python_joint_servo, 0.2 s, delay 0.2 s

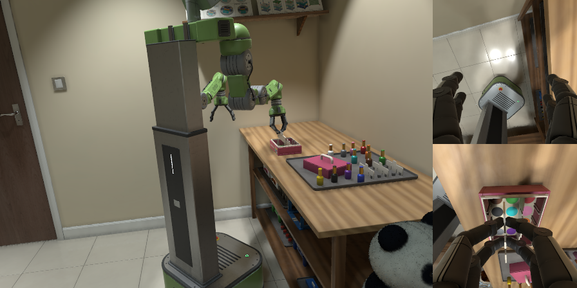R joints -21 13 62 21 46 -143 112, 521 -77 103, -18 -24 -95, 79 -61 1, 0, tips 18 -7 146, 18 7 146, -18 7 146, -18 -7 146. L joints 20 -15 78 50 120 148 -132, 474 343 146, 0 0 -100, 62 -79 0, 126, tips 18 74 147, 18 -74 147, -18 -74 147, -18 74 147. Torso joints 686. Base. Camera -961 -1215 581, 63 72 -27, 74 -67 -8
right.servo_j([-0.358, 0.228, 1.082, 0.360, 0.797, -2.487, 1.946])
right.gripper.move(0.000)
right.move_thumb(0.018, -0.007, 0.146)
right.move_index(0.018, 0.007, 0.146)
right.move_middle(-0.018, 0.007, 0.146)
right.move_ring(-0.018, -0.007, 0.146)
left.servo_j([0.354, -0.268, 1.358, 0.878, 2.095, 2.580, -2.304])
left.gripper.move(0.126)
left.move_thumb(0.018, 0.074, 0.147)
left.move_index(0.018, -0.074, 0.147)
left.move_middle(-0.018, -0.074, 0.147)
left.move_ring(-0.018, 0.074, 0.147)
torso.move(0.686)
base.move(0.000, 0.000, 0.000)

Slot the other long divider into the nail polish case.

right.servo_j([-0.354, 0.220, 1.060, 0.379, 0.785, -2.456, 1.922])
right.move_thumb(0.018, 0.004, 0.141)
right.move_index(0.018, -0.009, 0.138)
right.move_middle(-0.018, -0.008, 0.138)
right.move_ring(-0.018, 0.008, 0.139)
